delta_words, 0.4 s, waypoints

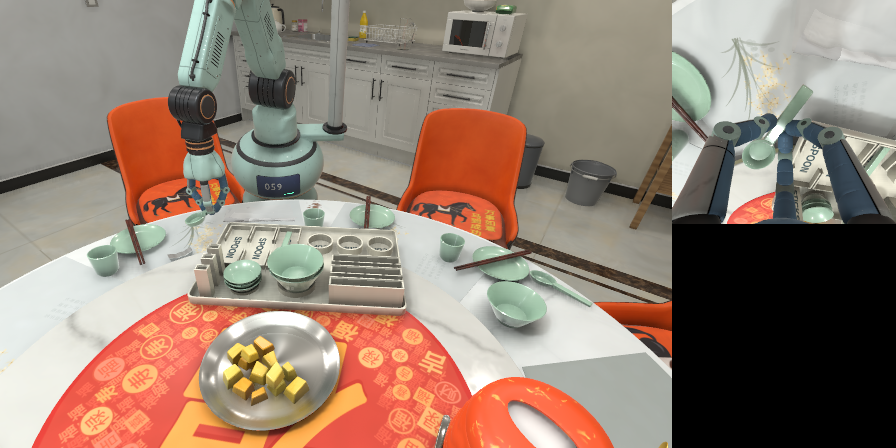R -299 471 805, -1 100 0, 95 1 -31, 9, tips 0 -18 147, 5 7 146, -8 7 144. Base. Camera 569, 1 54 84, 100 -2 0

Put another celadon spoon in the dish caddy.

R right 67 up 3 near 68 ccw 12 close 9t500510495i493491495m505495497 B500500500
